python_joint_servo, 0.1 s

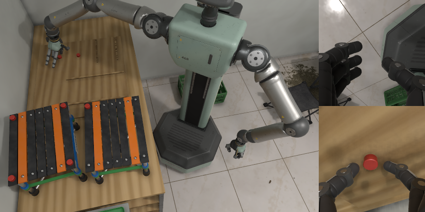R joints 29 98 -76 51 -46 25 52, 180 -896 874, 2 -19 -98, 99 13 0, 36, tips 0 -29 145, 23 100 131, 0 25 147, -23 99 132. L joints 41 55 -132 95 -4 -31 -155, 154 354 535, 0 0 -100, 0 -100 0, 30, tips 0 25 145, 23 -23 146, 0 -23 146, -23 -23 146. Torso joints 755. Base. Camera 919 194 2050, -48 -24 -84, -44 90 0
right.servo_j([0.505, 1.706, -1.328, 0.887, -0.807, 0.435, 0.901])
right.gripper.move(0.036)
right.move_thumb(0.000, -0.029, 0.145)
right.move_index(0.023, 0.100, 0.131)
right.move_middle(0.000, 0.025, 0.147)
right.move_ring(-0.023, 0.099, 0.132)
left.servo_j([0.707, 0.960, -2.297, 1.656, -0.078, -0.537, -2.709])
left.gripper.move(0.030)
left.move_thumb(0.000, 0.025, 0.145)
left.move_index(0.023, -0.023, 0.146)
left.move_middle(0.000, -0.023, 0.146)
left.move_ring(-0.023, -0.023, 0.146)
torso.move(0.755)
base.move(0.000, 0.000, 0.000)

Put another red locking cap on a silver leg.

right.servo_j([0.505, 1.695, -1.345, 0.884, -0.785, 0.434, 0.915])
right.gripper.move(0.028)
right.move_thumb(0.000, -0.028, 0.145)
right.move_index(0.023, 0.102, 0.129)
right.move_middle(0.000, 0.024, 0.147)
right.move_ring(-0.023, 0.102, 0.129)
left.move_thumb(0.000, 0.024, 0.144)
